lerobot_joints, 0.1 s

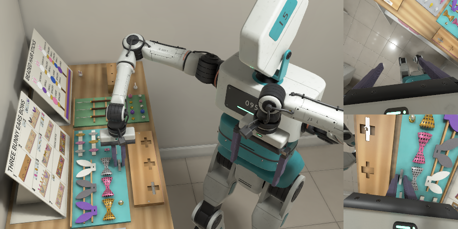R joints 103 77 -123 111 -95 70 -15, 380 -401 31, 0 0 -100, 75 -66 0, 19. L joints 134 37 -98 108 129 -97 72, 347 136 358, 0 0 -100, 0 -100 0, 128. Torso joints 363. Base. Camera 1140 437 1235, -60 -47 -65, -64 77 4
{"right_j1.pos": 102.7, "right_j2.pos": 77.3, "right_j3.pos": -123.1, "right_j4.pos": 110.6, "right_j5.pos": -94.7, "right_j6.pos": 69.6, "right_j7.pos": -15.2, "right_grip.pos": 15, "left_j1.pos": 133.9, "left_j2.pos": 37.0, "left_j3.pos": -97.5, "left_j4.pos": 108.3, "left_j5.pos": 129.2, "left_j6.pos": -97.4, "left_j7.pos": 71.5, "left_grip.pos": 100, "t1.pos": 363.1, "forward.pos": 0.0, "left.pos": 0.0, "turn_left.pos": 0.0}

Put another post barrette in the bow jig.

{"right_j1.pos": 102.5, "right_j2.pos": 77.2, "right_j3.pos": -123.1, "right_j4.pos": 110.5, "right_j5.pos": -94.8, "right_j6.pos": 69.4, "right_j7.pos": -15.2, "right_grip.pos": 0, "left_j1.pos": 133.9, "left_j2.pos": 37.0, "left_j3.pos": -97.5, "left_j4.pos": 108.3, "left_j5.pos": 129.2, "left_j6.pos": -97.4, "left_j7.pos": 71.5, "left_grip.pos": 100, "t1.pos": 363.1, "forward.pos": 0.1, "left.pos": 0.0, "turn_left.pos": 0.0}
